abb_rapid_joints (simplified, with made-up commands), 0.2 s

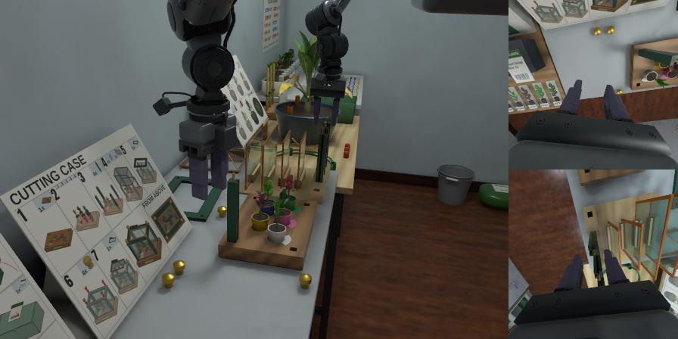R joints 80 66 -124 129 -56 -29 -125, 258 -303 218, 0 0 -100, 100 -1 0, 40. L joints 91 50 -123 109 -59 -9 -55, 411 287 248, 0 0 -100, -35 -94 0, 42. Torso joints 657. Base. Camera 182 961 571, 20 -90 -38, -97 -23 3
T_ROB_R: MoveAbsJ [79.7,66.4,-123.9,129.0,-55.9,-29.2,-124.6], v10, fine, tool0;
T_ROB_R: g_MoveTo 40.3;
T_ROB_L: MoveAbsJ [91.5,50.2,-123.3,108.6,-59.0,-8.8,-54.9], v10, fine, tool0;
T_ROB_L: g_MoveTo 41.9;
Set_torso [656.7];
Set_base [0.0,0.0,0.0];

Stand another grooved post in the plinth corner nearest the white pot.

T_ROB_R: MoveAbsJ [77.7,65.2,-124.1,126.9,-53.6,-29.8,-125.7], v50, fine, tool0;
Set_base [-0.2,-0.1,0.0];
